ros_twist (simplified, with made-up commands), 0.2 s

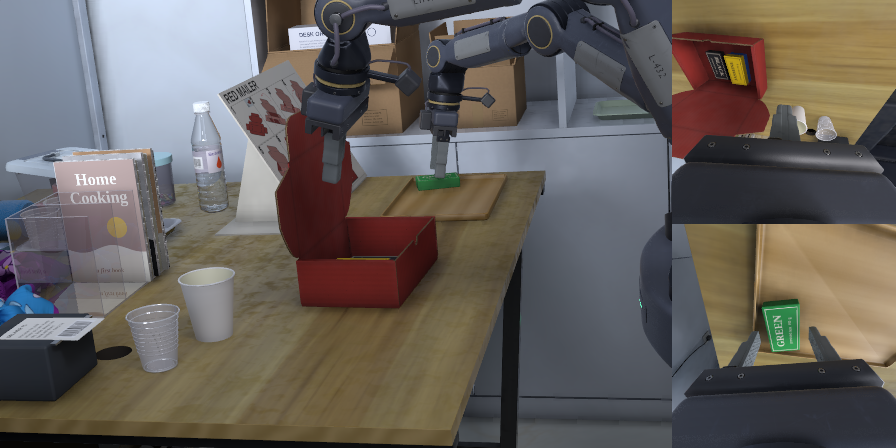R 574 -574 793, 16 5 -99, -28 96 1, 70. L 563 225 977, 24 -19 -95, 12 98 -16, 0. Base. Camera 160 1603 1296, 27 -93 -26, -96 -25 -10

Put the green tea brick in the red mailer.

right_twist: {linear: {x: 0.001, y: 0.003, z: -0.063}, angular: {x: 0.00, y: 0.00, z: 0.00}}
right_gripper: {position: 0.070}
left_twist: {linear: {x: 0.000, y: 0.000, z: 0.000}, angular: {x: 0.00, y: 0.00, z: 0.00}}
left_gripper: {position: 0.003}
cmd_vel: {linear: {x: 0.000, y: 0.000}, angular: {z: 0.00}}
